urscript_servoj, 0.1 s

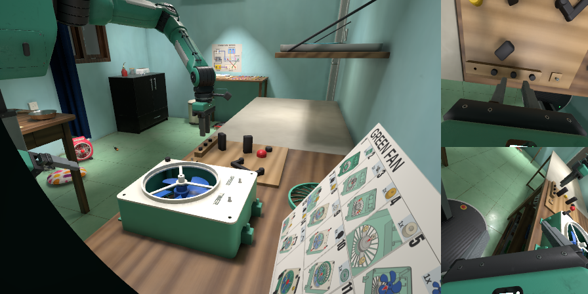R joints -20 6 -17 126 -126 91 -121, 268 -3 863, -13 81 -57, 60 52 61, 110. L joints 65 90 -103 114 72 -56 38, 361 515 852, 0 -1 -100, 14 -99 1, 32. Torso joints 729. Base. Camera 864 -255 1153, -46 81 -37, 87 49 -1
servoj([-0.3569, 0.1017, -0.2980, 2.1947, -2.2010, 1.5948, -2.1125]) # right
rq_move(0) # right
servoj([1.1390, 1.5639, -1.8058, 1.9919, 1.2591, -0.9693, 0.6611]) # left
rq_move(180) # left
set_torso([0.729])
set_base([0.000, 0.000, 0.0000])

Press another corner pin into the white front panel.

servoj([1.1124, 1.5944, -1.8056, 1.9138, 1.3098, -0.9165, 0.5701]) # left
set_base([0.000, 0.000, -0.0001])
